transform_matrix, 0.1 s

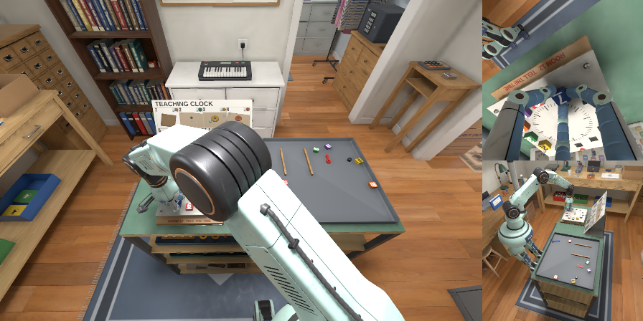R 373 452 70, 0 -8 -100, 86 51 -4, 23, tips 0 -20 147, 14 8 145, -19 12 147. Base. Head 0 50. Camera 47 210 702, 64 0 -77, 0 -100 0
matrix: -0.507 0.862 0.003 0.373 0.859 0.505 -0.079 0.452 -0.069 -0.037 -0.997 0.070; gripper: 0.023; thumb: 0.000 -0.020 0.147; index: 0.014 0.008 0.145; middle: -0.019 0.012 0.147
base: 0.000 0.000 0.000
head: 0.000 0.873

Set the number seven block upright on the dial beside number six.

matrix: -0.506 0.862 0.003 0.374 0.859 0.505 -0.078 0.452 -0.069 -0.037 -0.997 0.068; gripper: 0.008; thumb: 0.000 -0.015 0.145; index: 0.012 0.007 0.144; middle: -0.014 0.005 0.143
head: 0.002 0.873
